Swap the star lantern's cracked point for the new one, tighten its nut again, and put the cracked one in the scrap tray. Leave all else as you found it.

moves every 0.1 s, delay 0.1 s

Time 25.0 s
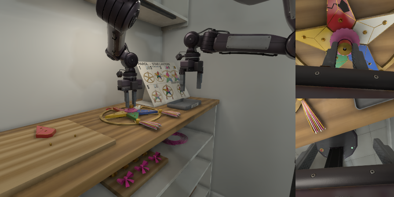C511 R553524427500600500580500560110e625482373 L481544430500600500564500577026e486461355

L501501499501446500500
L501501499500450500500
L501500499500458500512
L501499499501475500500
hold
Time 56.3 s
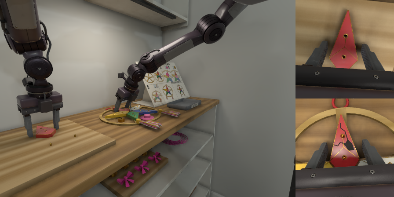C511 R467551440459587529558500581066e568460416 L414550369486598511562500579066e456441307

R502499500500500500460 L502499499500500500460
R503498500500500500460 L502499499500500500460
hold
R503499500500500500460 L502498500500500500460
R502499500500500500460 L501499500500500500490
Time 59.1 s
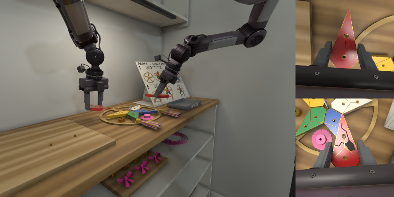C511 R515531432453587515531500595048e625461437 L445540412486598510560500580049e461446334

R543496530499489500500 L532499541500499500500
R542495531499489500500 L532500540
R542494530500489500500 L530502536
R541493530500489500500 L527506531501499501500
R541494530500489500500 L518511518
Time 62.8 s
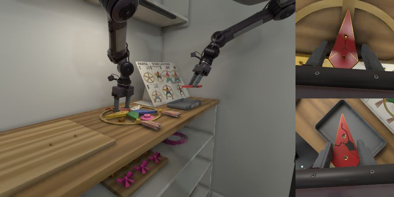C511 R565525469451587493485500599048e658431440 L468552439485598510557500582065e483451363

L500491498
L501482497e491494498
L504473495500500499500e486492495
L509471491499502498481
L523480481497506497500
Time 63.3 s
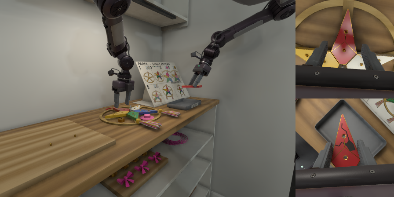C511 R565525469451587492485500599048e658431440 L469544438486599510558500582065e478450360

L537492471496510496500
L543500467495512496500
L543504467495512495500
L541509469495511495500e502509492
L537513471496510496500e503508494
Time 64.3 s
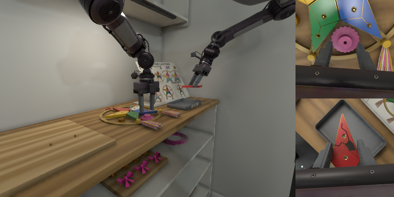C511 R565525469451587493485500599048e658431440 L501546415500600501579500561046e475457347

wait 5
L499500499
hold
hold
hold
L501509498500500500496
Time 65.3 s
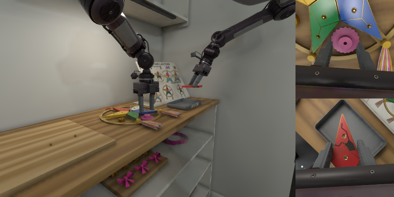C511 R565525469451587493485500599048e658431440 L500546415500600500579500561046e475457347

L501518498
L501515498
L500508499
hold
L500501498
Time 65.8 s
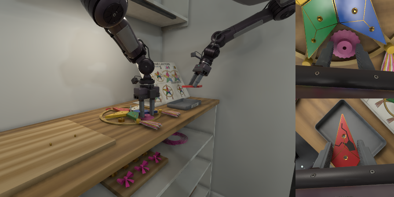C511 R565525469451587493485500599048e658431440 L501552415500600500579500561042e477459348

hold
L500499498500500500460
L500499499500500500460
L500499499500500500460
L499499499500500500463
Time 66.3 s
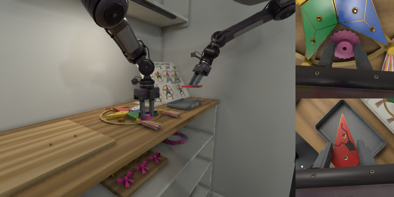C511 R565525469451587493485500599048e658431440 L501553415500600500579500561030e477459348

hold
L500499498
hold
L500500498
hold
hold
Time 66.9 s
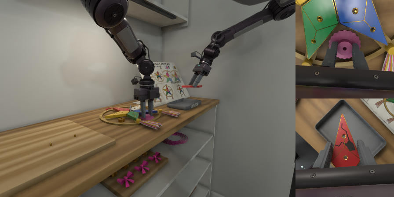C511 R565525469451587493485500599048e658431440 L501553415500600500579500561028e477459348

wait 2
L500488499
L499476499
L497469500
L494470503500501500500e490484508
L481480513500503500500e491478517
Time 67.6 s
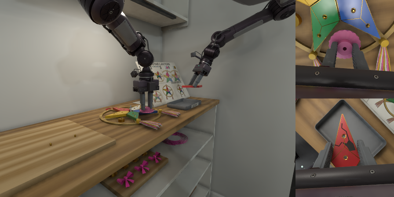C511 R565525469451587493485500599048e658431440 L500542416500600501579500561028e475457347

L468492522500505500500
L464498525500505499500
L467499523500505500500
L475500517
L485501510500502500500
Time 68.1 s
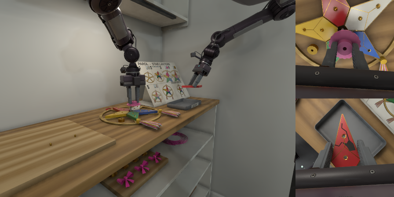C511 R565525469451587492485500599048e658431440 L484539428500600500584500554028e474448357

L493501503
L498500499
hold
L500499498
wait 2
L501499498
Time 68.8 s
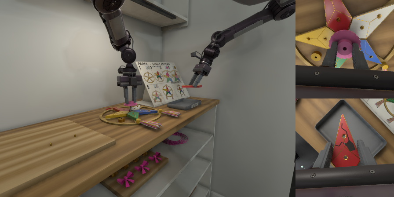C511 R565525469451587493485500599048e658431440 L481540430500600500585500553028e475446360

hold
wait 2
L500500498
L500502497
L500502497
L500502498
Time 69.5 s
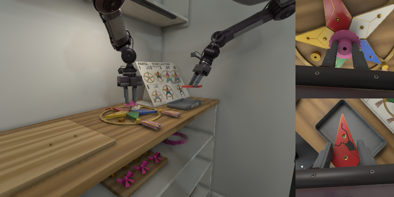C511 R565525469451587493485500599048e658431440 L481540430500600500585500553028e475447360

L500502498
L500502498
L500501498
hold
hold
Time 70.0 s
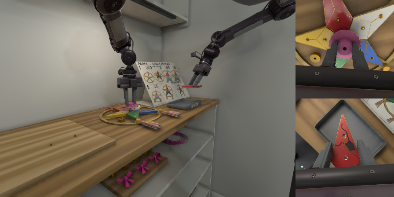C511 R565525469451587493485500599048e658431440 L481542430500600500585500553028e476447360

L500509498
L500517498
L500514498
L500507499501500501515
hold
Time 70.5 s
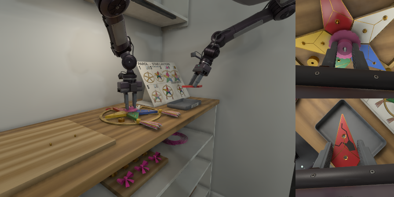C511 R565525469451587493485500599048e658431440 L481547429500600499585500553028e478449361

L500501498
hold
hold
hold
hold
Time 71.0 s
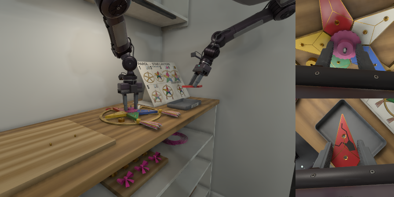C511 R565525469451587493485500599048e658431440 L481548430500600500585500553043e479449361

hold
hold
hold
L500487498
L499476495500499499495
L493480479500493499500
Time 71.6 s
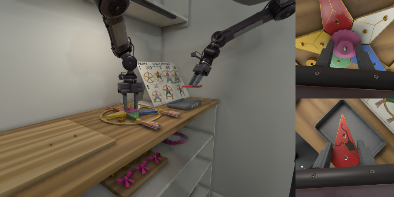C511 R565525469451587493485500599048e658431440 L481546429499600500585501553043e477449360

L487492460500487500500
L485504453500484500500e478505459
L486510455500485500500
L490511465500489500500
L494509478500492500500
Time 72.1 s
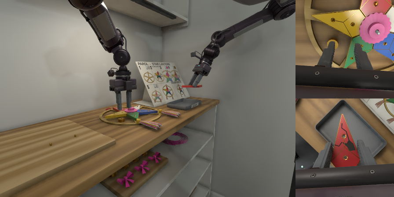C511 R565525469451587493485500599048e658431440 L475543411500600500571500570038e466450341

L497505490
hold
hold
L500499498
L500501498
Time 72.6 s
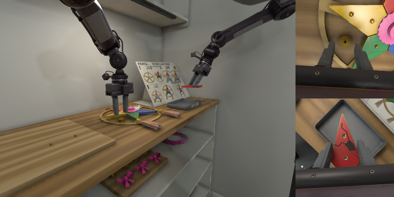C511 R565525469451587492485500599048e658431440 L473546406500600500566500575038e465451336

L500512498
L500522499
R500499499 L500518499
L500509499
L500503499
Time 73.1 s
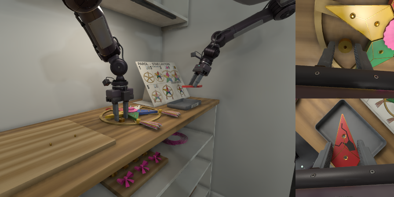C511 R565525469451587493485500599048e658431440 L473553405500600500566500575038e467453337

hold
hold
L499499498500499500462
hold
L500500499
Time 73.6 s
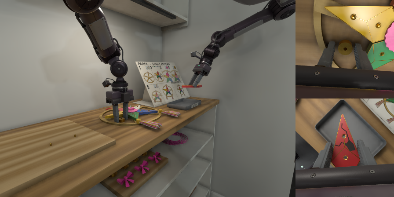C511 R565525469451587493485500599048e658431440 L473554405500600500565500576038e467454337

hold
hold
hold
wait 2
L500488498
L500476498
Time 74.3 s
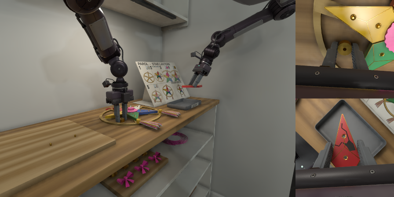C511 R565525469451587493485500599048e658431440 L473554406500600500565500576027e467454337

L500468501501499500500
L502469503500496499500
L504480510500490499500
L506493516500485500500
L507499518499483500500
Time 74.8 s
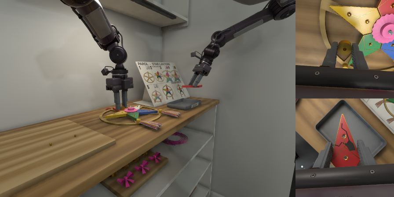C511 R565525469451587493485500599048e658431440 L474540409500600500557499582027e466451339

L506499519500483500500
L506499518501483500500e509499521
L506499517501483501500
L506499517500483501500
L507500517500483500500
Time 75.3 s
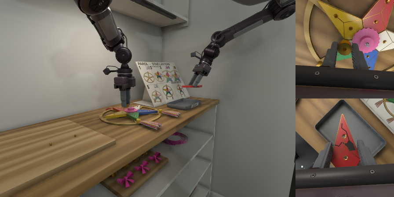C511 R565525469451587493485500599048e658431440 L477540419500600500530500595027e470452347

L507499517501483500500
L505499516501485500500
L503500512500489500500
L503502506500493500500
L502501502501496500500
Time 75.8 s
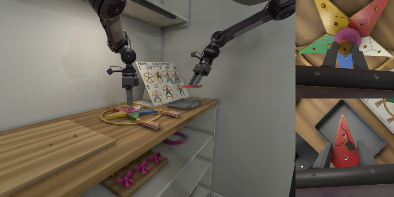C511 R565525469451587493485500599048e658431440 L480541429500600500501500600027e477452356

hold
L500499498500500500500
hold
hold
L500499499
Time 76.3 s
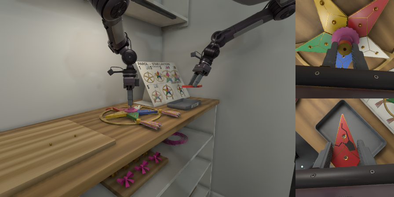C511 R565525469451587493485500599048e658431440 L481541429500600500497500600027e478452357

L500500499
L500501499
L500502498
L500502498
L500502498
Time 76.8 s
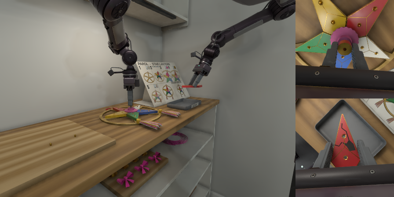C511 R565525469451587493485500599048e658431440 L481542430500600500498500600027e478452358

hold
hold
hold
L500501498
L500503498
L500503499
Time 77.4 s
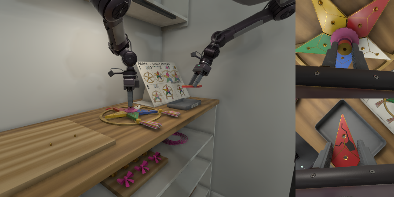C511 R565525469451587493485500599048e658431440 L481543430500600500498500600027e479452358

L500501499500503500500
L500501499501519500500
L500501499500537500500
L500501499500548500500
L500501499500553500500
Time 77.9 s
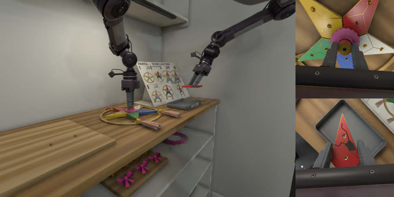C511 R565525469451587493485500599048e658431440 L481544430500600500526500596027e478451359

L500501499500554500500e497487509
L500501499500555500500
L500501498500555500500
L500501498500555500500
L500501498500555500500
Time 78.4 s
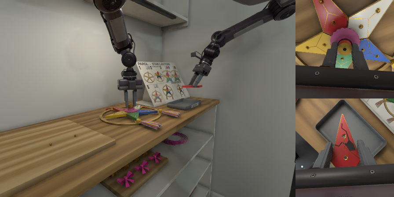C511 R565525469451587493485500599048e658431440 L481544430500600500596500527027e476445362

L500501499500555500500
L500501499500555500500e502487510
L500501499500555500500
L500501499500555500500
L500501499501554500500
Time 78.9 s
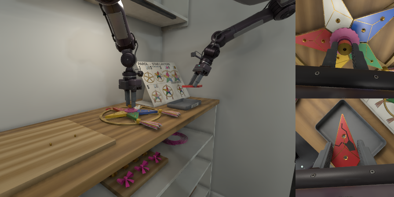C511 R565525469451587493485500599048e658431440 L481544430500600500572500430027e475439365

L499501499501555500500
L499501499500555500500
L499501499500554501500e505486511
L499501499501554501500
L499501499501555500500
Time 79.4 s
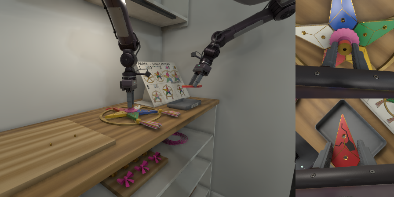C511 R565525469451587493485500599048e658431440 L481544430500600500476500403027e475432369

L499501499500555500500
L499501499500555500500e506494506
L499501499500555500500e505500504
L500501499501554500500e503501503
L500501499501554500500e503500503
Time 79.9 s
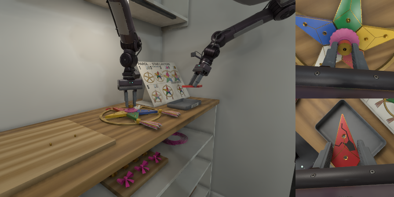C511 R565525469451587493485500599048e658431440 L481544430500600499404500473026e476427372

L500501499500555500500e504503502
L500501499500555500500e503506501
L500501499501554500500e501505500
L500501498501554500500e501503501
L500501499500555500500
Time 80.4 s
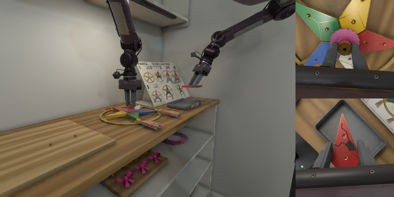C511 R565525469451587493485500599048e658431440 L481544430500600500428500569026e476427372

L500501499500554500500
L500501499500549500500
L500501498500541500511
L500500498500524500500
L500499498500508500500
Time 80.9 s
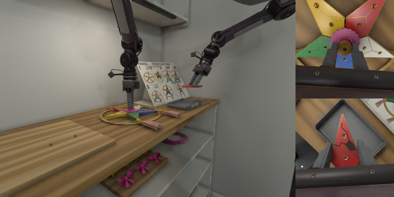C511 R566525469451587493485500599048e658431440 L481544430500600500513500599026e478421375

hold
hold
hold
hold
hold
hold
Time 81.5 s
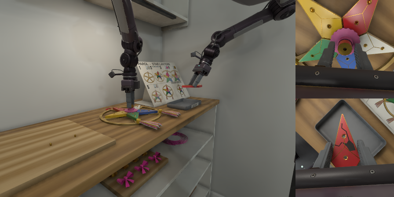C511 R565525469451587493485500599047e658431440 L481544430500600500520500598037e478421375

L500499499500481500500
L500499499500461500500
L499500498500452500500
L500500498501448500500
L500499497500446500500
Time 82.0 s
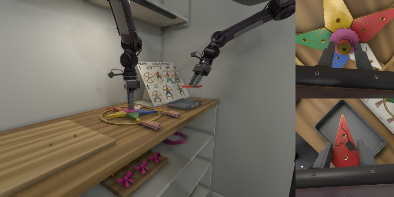C511 R565525469451587493485500599047e658431440 L481544430500600500462500593037e477424373

L500499498500446500500
L500500499500446500500
L500500498500446500500
L499499498500446500500
L500499498500446500500
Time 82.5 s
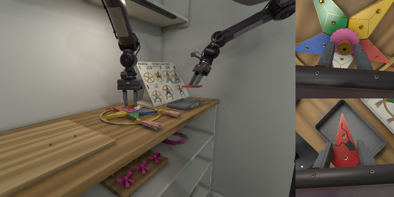C511 R565525469451587493485500599047e658431440 L481544430500600500401500514037e474432368

L500499498500446501500
L500499498500446501500
L501499498501446500500
L500500498501446500500
L500500499500446500500
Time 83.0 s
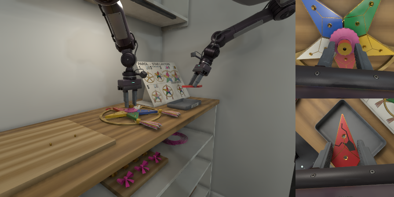C511 R565525469451587493485500599047e658431440 L481544430500600500439500421037e474440364

L500499498500446500500
L501499498500447500500
L500499498500446500500
L500499499500446500500
L500500498500446500500
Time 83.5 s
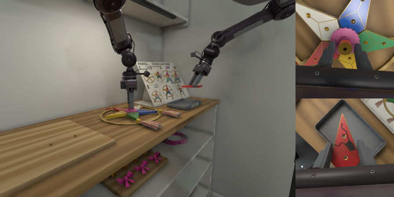C511 R565525469451587493485500599047e658431440 L481544430500600500538500407037e476446361

L501500498501446500500
L500499498501446500500
L499499498500446500500
L500499498500447500500
L501499499500446500500
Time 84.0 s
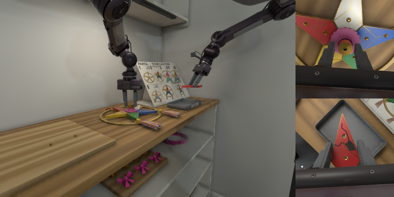C511 R565525469451587493485500599047e658431440 L481544430500600500599500486037e479452358

L501499499500446500500
L500500498500446500500
L500500498501446500500e506506499
L500499498501446500500
L500498499501447500500
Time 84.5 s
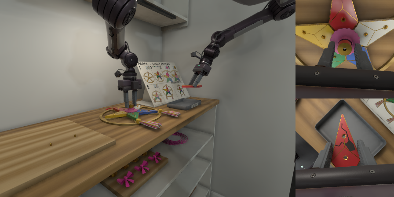C511 R565525469451587493485500599047e658431440 L481544430500600500562500578037e482458356

L500499498500452500500
L500499499500460500500
L500500498500477500500
hold
L500499499501499500500
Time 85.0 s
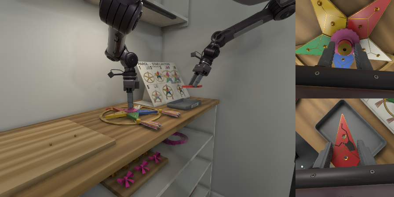C511 R565525469451587493485500599047e658431440 L481544430500600500498500600037e486462354

L500499499501500500462
hold
hold
hold
hold
hold
